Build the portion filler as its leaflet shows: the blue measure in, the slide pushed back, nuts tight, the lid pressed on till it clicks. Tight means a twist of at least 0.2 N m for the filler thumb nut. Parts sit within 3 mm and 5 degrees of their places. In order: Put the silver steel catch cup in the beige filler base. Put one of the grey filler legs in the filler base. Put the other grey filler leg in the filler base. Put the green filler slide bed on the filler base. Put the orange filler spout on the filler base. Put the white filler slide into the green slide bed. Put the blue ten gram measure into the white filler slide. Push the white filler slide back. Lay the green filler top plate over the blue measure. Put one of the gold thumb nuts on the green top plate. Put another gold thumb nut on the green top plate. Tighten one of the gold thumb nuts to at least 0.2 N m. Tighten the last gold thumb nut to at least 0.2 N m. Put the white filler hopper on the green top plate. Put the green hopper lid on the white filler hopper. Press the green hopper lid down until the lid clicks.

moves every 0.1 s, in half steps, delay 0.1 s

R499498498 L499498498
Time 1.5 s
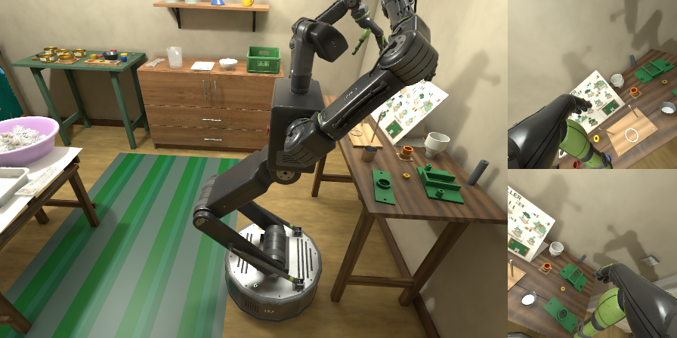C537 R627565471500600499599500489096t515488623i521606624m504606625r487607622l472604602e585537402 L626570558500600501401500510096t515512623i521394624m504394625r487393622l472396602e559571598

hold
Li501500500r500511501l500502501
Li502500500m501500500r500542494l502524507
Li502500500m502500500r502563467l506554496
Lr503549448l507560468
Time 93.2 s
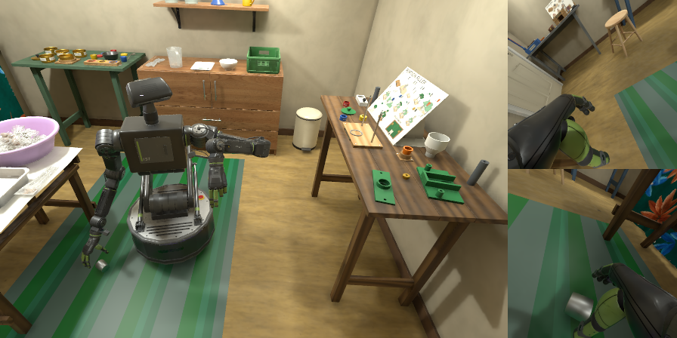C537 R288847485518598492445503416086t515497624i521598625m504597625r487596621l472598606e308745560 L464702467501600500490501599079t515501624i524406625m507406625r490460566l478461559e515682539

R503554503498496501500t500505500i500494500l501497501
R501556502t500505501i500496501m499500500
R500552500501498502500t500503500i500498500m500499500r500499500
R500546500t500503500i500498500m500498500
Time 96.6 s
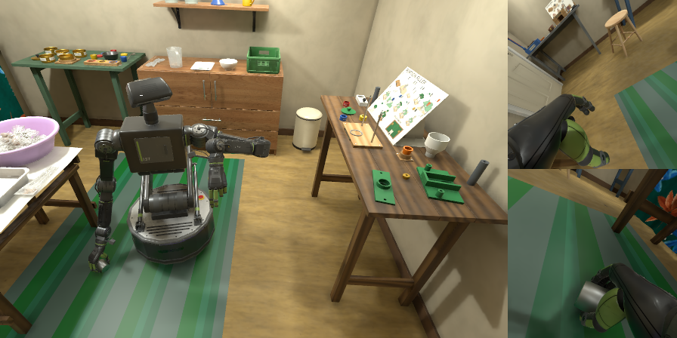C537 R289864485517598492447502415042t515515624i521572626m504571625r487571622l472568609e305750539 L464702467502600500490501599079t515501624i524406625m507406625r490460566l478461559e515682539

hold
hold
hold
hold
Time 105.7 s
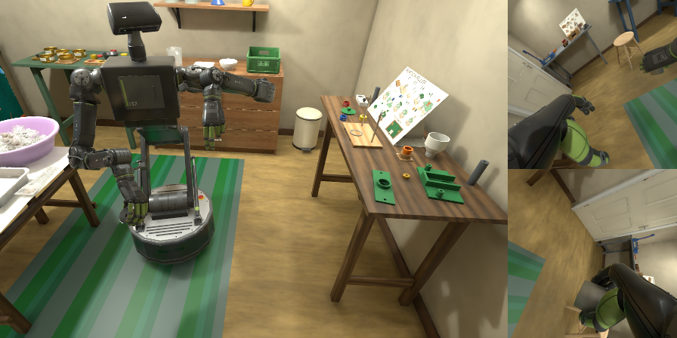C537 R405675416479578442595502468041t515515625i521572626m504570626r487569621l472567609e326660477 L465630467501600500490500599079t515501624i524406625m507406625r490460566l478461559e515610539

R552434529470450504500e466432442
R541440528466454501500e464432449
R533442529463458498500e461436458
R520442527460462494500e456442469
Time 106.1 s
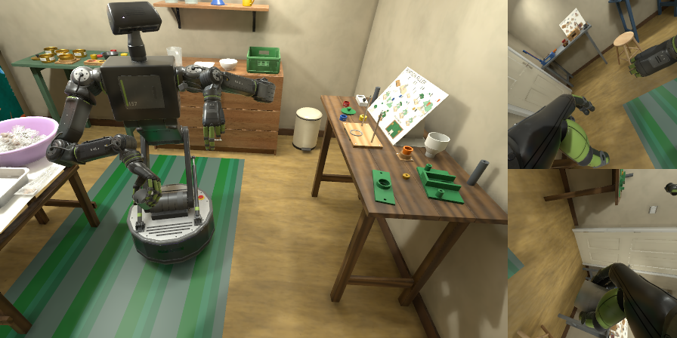C537 R415662421497562422600502498041t515515625i521572626m504570626r487569621l472567609e318646466 L465630467501600500490500599079t515501624i524406625m507406625r490460566l478461559e515610539

R505444521458468493500e451446479
R491454516463478491500e451456487
R482462508472488492500e460464493
R480472503479494494500e468470494
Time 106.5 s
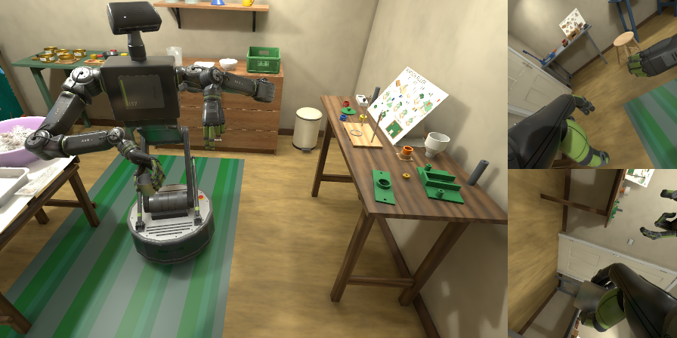C537 R416650424516537409598501518041t515515625i521572626m504570626r487569621l472567609e308636463 L465630467501600500490500599079t515501624i524406625m507406625r490460566l478461559e515610539

R480478498484498495500e475474496
R482484498491500497500e482480498
R487488500493500498500e489484498
hold
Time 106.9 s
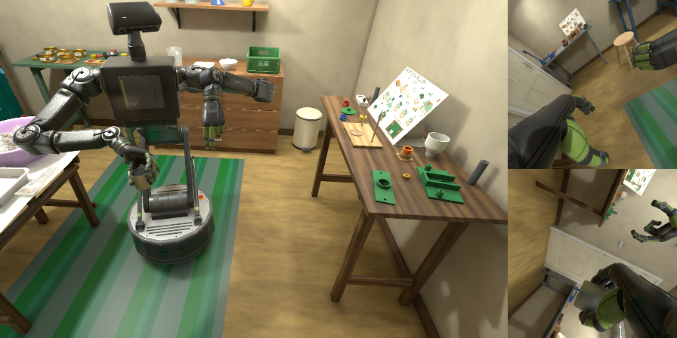C537 R412644424519527405598500520041t515515625i521572626m504570626r487569621l472567609e304632462 L465630467501600500490500599079t515501624i524406625m507406625r490460566l478461559e515610539

R496500501
hold
hold
hold
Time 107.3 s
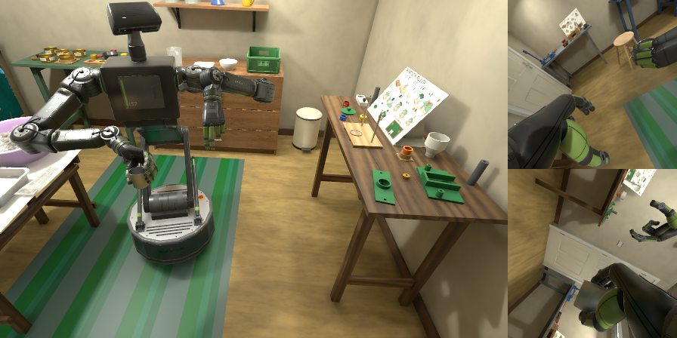C537 R412644424519525405598500520041t515515625i521572626m504570626r487569621l472567609e304631462 L465630467501600500490500599079t515501624i524406625m507406625r490460566l478461559e515610539

hold
hold
R499500503
R497500503
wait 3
B501501503
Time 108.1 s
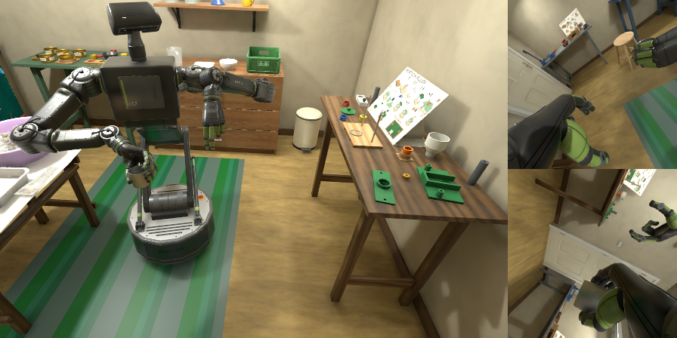C537 R411644424519525405598500520041t515515625i521572626m504570626r487569621l472567609e303631462 L465630467501600500490500599079t515501624i524406625m507406625r490460566l478461559e515610539

B504504508
R500502500 B508507516
Rt499512498r501499500 B512511524
B515515532
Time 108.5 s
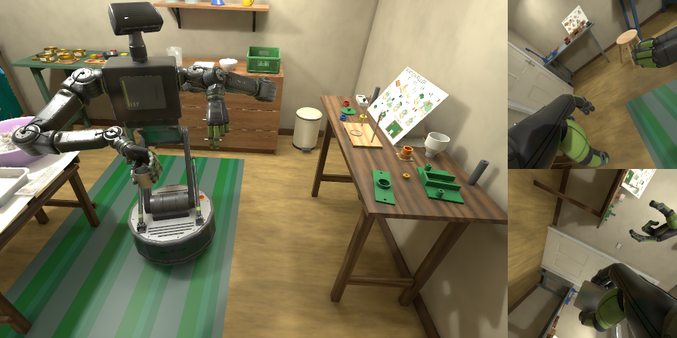C537 R423644423524525406597500525041t515515624i521572626m504570626r488570621l472567609e311631456 L473630468502600500484500599079t515501624i524406625m507406625r490460566l478461559e519610542

B518518539
B521521546
B524524552
B527527558
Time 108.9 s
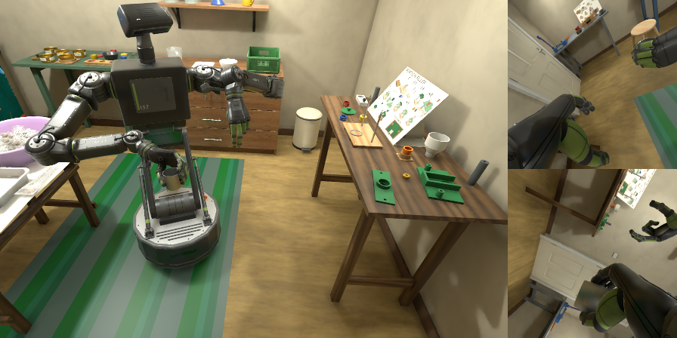C537 R448644423536525410593500537041t514515624i521572626m504570626r488570621l472567609e335631441 L493630474502600500472501596079t515501624i524406625m507406625r490460566l478461559e530610554

Rt501512499m500497499 B529529563
B531532568
B532534572
B534536576
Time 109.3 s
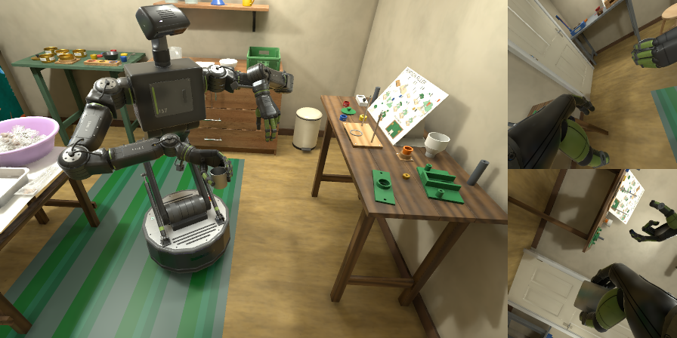C537 R495644431555526421582500557041t515515624i521572626m504570626r488569621l472567609e375631424 L527630491501600500451500587079t515501624i524406625m507406625r490460566l478461559e543610574

B536537579
B536538581
B537539582
B537540582
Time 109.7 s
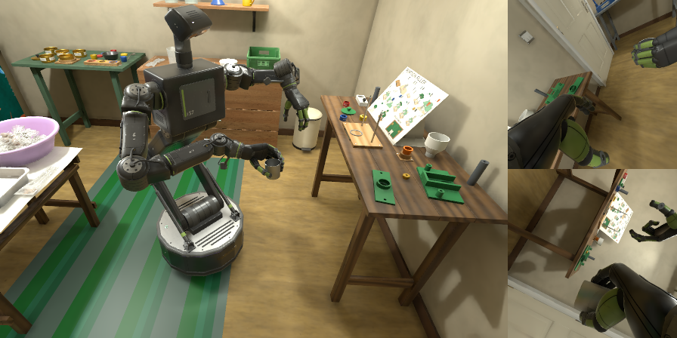C537 R536644447571526435568500574041t515515624i521572626m504570626r488569621l472567609e426631415 L554630513501600501433500574079t515501624i524406625m507406625r490460566l478461559e552610601

Rt502512499 B537540583
B537539582
B536538580
B535537578
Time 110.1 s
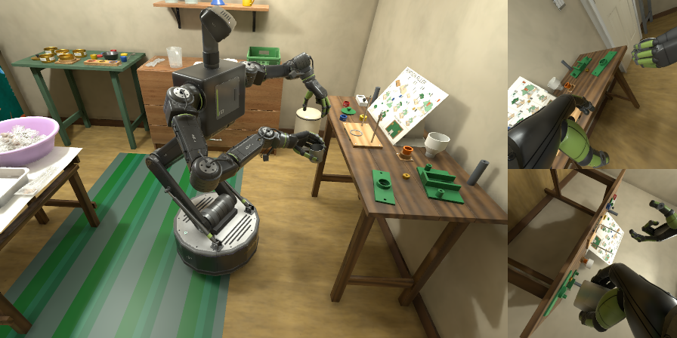C537 R578644478585526454547500588041t516515625i521572626m504570626r488569621l472567609e479631418 L579630546501600501417500555079t515501624i524406625m507406625r490460566l478461559e555610630

B533535575
B532533571
B530531567
B528529562
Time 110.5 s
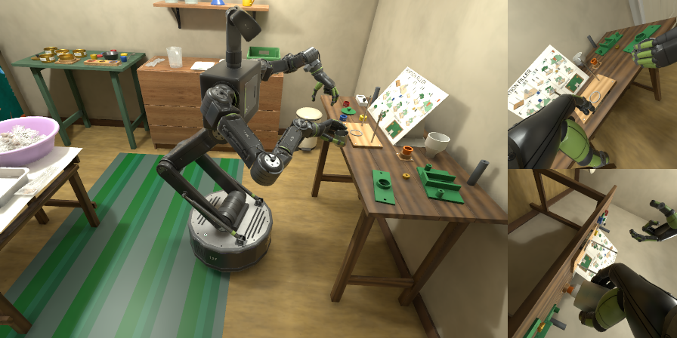C537 R607644511593526474527500596041t516515625i521572626m504570626r488569621l472567609e523631432 L593630578501600501407500536079t515501624i524406625m507406625r490460566l478461559e550609657

B526527556
B523523550
B520520544
B517517537
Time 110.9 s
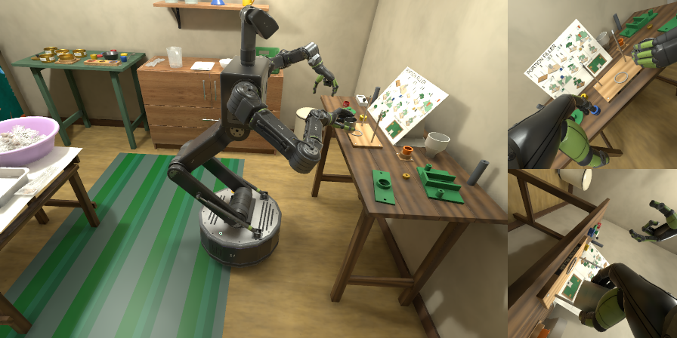C537 R622644540596526489512501599041t516515625i521572626m504570626r488569621l472567609e553631448 L598630603501600501402500521079t515501624i524406625m507406625r490460566l478461559e544609674

B514513529
B511509522
B507506514
B503503507
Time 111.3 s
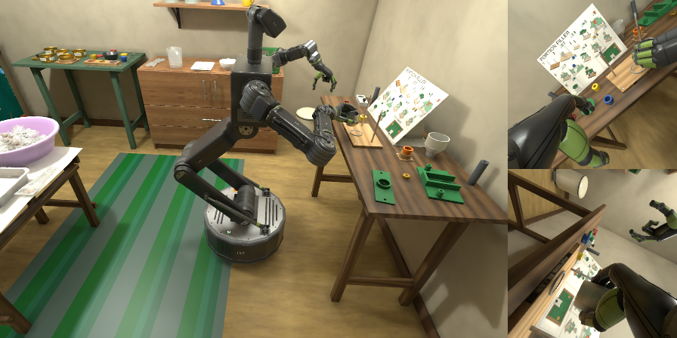C537 R628644553597526495505501600041t516515625i521572626m504570626r488569621l472567609e565631457 L600630615500600501401500514079t515501624i524406625m507406625r490460566l478461559e541609682

hold
hold
hold
hold
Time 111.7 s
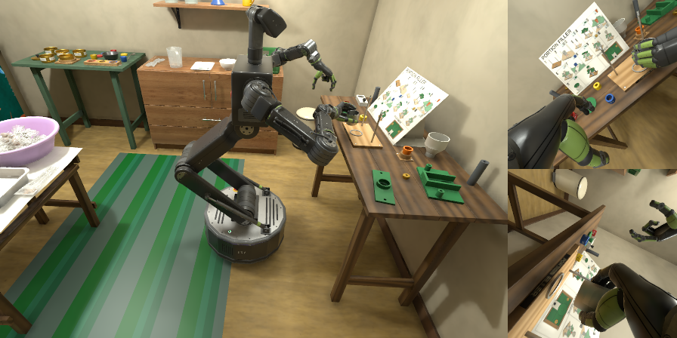C537 R628644553597525496504500600041t516515625i521572626m504570626r488569621l472567609e566631457 L599630615501600501401500514079t515501624i524406625m507406625r490460566l478461559e540609682

hold
hold
R506504500501500502500
R517512501500500506500
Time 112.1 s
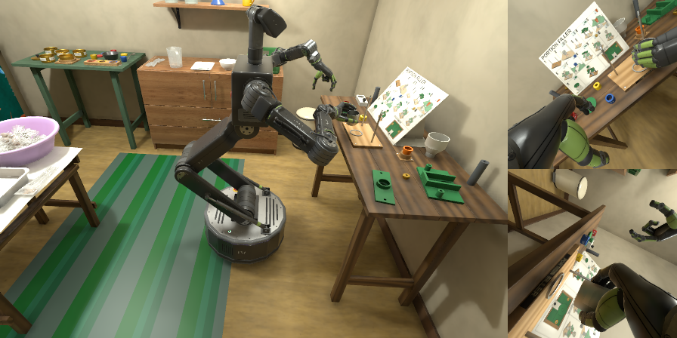C537 R629645553596526496504500600041t516515625i521572626m504570626r488569621l472567609e566631457 L600630615501600501401500514079t515501624i524406625m507406625r490460566l478461559e540609682

R527518504499500511500
R534524506498500511500
R534526506499500511500
R528526503499500511500
